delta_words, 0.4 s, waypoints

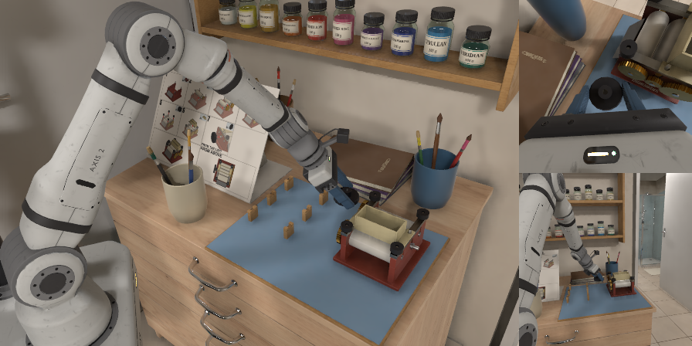R 161 641 826, 59 81 -3, -13 5 -99, 58. Camera 722, -4 57 82, 100 7 0

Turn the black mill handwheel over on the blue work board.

R left 17 up 76 near 47 tipaway 18 cw 14 tipleft 10 close 10
